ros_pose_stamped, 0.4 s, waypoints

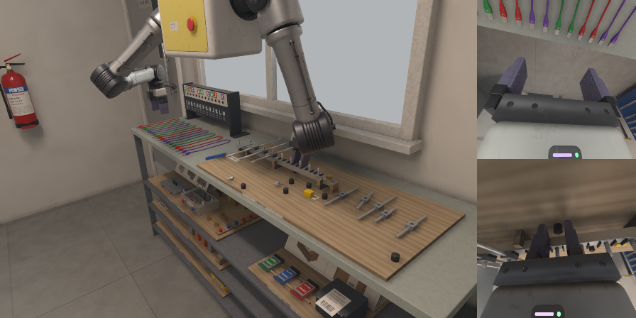R 278 -121 849, -25 0 -97, -2 -100 0, 28. L 40 569 991, 0 0 -100, 0 -100 0, 94. Base. Camera -559 -888 1337, 54 75 -38, 80 -60 -6
right_pose: {position: {x: 0.2778, y: -0.1207, z: 0.8495}, orientation: {x: -0.992, y: 0.011, z: 0.125, w: 0.001}}
right_gripper: {position: 0.0276}
left_pose: {position: {x: 0.0396, y: 0.5695, z: 0.9911}, orientation: {x: -1.000, y: 0.000, z: -0.001, w: 0.001}}
left_gripper: {position: 0.0940}
base: {forward: 0.0000, left: 0.0000, turn_left: 0.000}

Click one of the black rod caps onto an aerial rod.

right_pose: {position: {x: 0.2718, y: -0.1206, z: 0.8302}, orientation: {x: -0.992, y: 0.011, z: 0.126, w: 0.001}}
left_pose: {position: {x: 0.0390, y: 0.5690, z: 0.9913}, orientation: {x: -1.000, y: 0.000, z: 0.000, w: 0.000}}
base: {forward: 0.0001, left: 0.0003, turn_left: 0.000}
